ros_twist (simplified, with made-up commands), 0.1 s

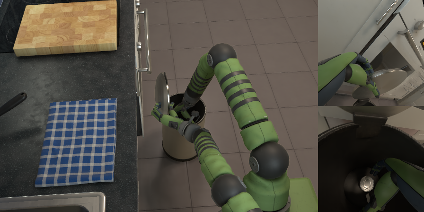R 255 -750 180, -22 30 -93, 73 -59 -36, 105, tips 15 -19 143, 23 101 144, 6 101 144. L 358 -677 436, 9 -96 -26, -99 -7 -10, 43, tips 15 -11 147, 23 -69 143, 6 -69 144. Camera 427 351 1624, -2 -65 -76, -100 7 -2

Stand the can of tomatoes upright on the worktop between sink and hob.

right_twist: {linear: {x: 0.000, y: 0.000, z: 0.000}, angular: {x: 0.00, y: 0.00, z: 0.00}}
right_gripper: {position: 0.105}
right_thumb: {thumb_x: 0.000, thumb_y: 0.000, thumb_z: 0.000}
right_index: {index_x: 0.000, index_y: 0.000, index_z: 0.000}
right_middle: {middle_x: 0.000, middle_y: 0.000, middle_z: 0.000}
left_twist: {linear: {x: 0.000, y: 0.000, z: 0.000}, angular: {x: 0.00, y: 0.00, z: 0.00}}
left_gripper: {position: 0.028}
left_thumb: {thumb_x: 0.000, thumb_y: 0.000, thumb_z: 0.000}
left_index: {index_x: 0.000, index_y: 0.000, index_z: 0.000}
left_middle: {middle_x: 0.000, middle_y: 0.000, middle_z: 0.000}
